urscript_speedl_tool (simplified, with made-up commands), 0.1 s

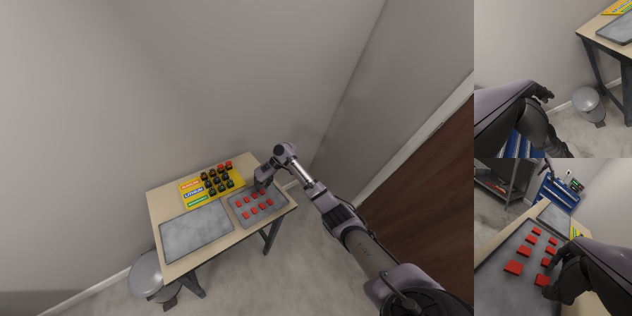R 124 678 478, 0 100 0, -93 0 -36, 16, tips 15 25 125, 22 68 125, 5 43 74, -11 40 66, -27 37 60. L -394 663 -90, 0 100 0, 66 0 -75, 96, tips 15 12 123, 26 -105 124, 5 -106 125, -16 -106 122, -40 -102 103. Base. Head -41 45. Camera 722, 0 70 71, 100 0 0

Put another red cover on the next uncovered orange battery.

right: speedl(in_tool([-0.001, 0.002, 0.055, -0.04, -0.02, -0.01]), a=5)
right: rq_move(212)
right: set_thumb([0.000, 0.000, 0.000])
right: set_index([0.000, 0.000, 0.000])
right: set_middle([0.000, 0.000, 0.000])
right: set_ring([0.000, 0.000, 0.000])
right: set_little([0.000, 0.000, 0.000])
left: speedl(in_tool([0.000, 0.000, 0.000, 0.00, 0.00, 0.00]), a=5)
left: rq_move(0)
left: set_thumb([0.000, 0.000, 0.000])
left: set_index([0.000, 0.000, 0.000])
left: set_middle([0.000, 0.000, 0.000])
left: set_ring([0.000, 0.000, 0.000])
left: set_little([0.000, 0.000, 0.000])
set_base([0.000, 0.000, 0.00])
set_head([0.00, 0.00])
